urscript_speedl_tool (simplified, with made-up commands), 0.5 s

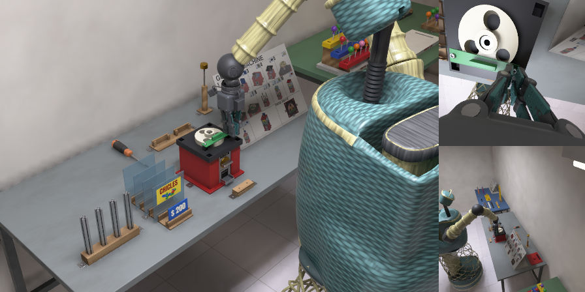R 37 1008 1624, 2 100 -2, 73 0 69, 8. Base. Camera 1191, 0 55 83, 100 0 0

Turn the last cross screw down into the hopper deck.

speedl(in_tool([0.003, -0.012, 0.000, 0.02, 0.00, 0.89]), a=5)
rq_move(254)
set_base([0.000, 0.000, 0.000])
